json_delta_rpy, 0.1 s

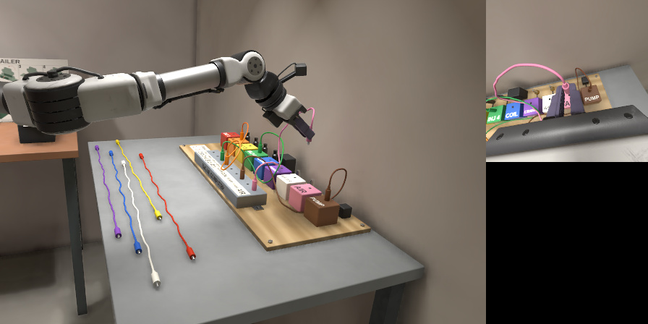R 1025 59 218, 70 27 -66, 36 -93 0, 12. Base. Camera 839 -816 443, 4 94 -33, 100 -2 6

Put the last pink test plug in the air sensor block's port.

{"arm": {"position": {"x": 2.5, "y": 0.9, "z": -22.9}, "rotation": {"roll": 0.2, "pitch": -0.1, "yaw": 0.1}, "grip": 0.00}}
